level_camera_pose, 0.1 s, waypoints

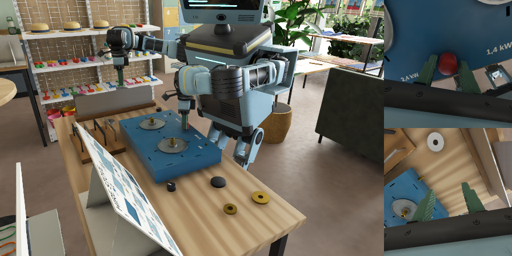R -353 399 1283, 0 100 -1, -20 1 98, 50. L -29 528 1059, 0 100 -1, 8 1 100, 41. Base. Camera 614, 0 46 89, 100 0 0
R412600571500600499480501598050 L493632515500600499508501600041 B500500500

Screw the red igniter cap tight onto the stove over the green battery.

L492632515500600499505501600041
